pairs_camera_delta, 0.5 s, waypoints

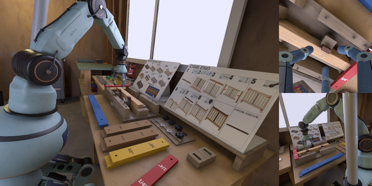R -151 -69 985, -9 96 27, -49 -28 83, 63, tips 0 -40 146, 34 19 146, -34 20 146. Base. Camera 340, 8 -96 -28

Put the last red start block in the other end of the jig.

position x=+57 y=+41 z=-178 rotation rx=-0.1 ry=-3.6 rz=-1.0 grip=+1 thumb thumb_x=+0 thumb_y=-1 thumb_z=+0 index index_x=+0 index_y=+0 index_z=+0 middle middle_x=+0 middle_y=+0 middle_z=+0
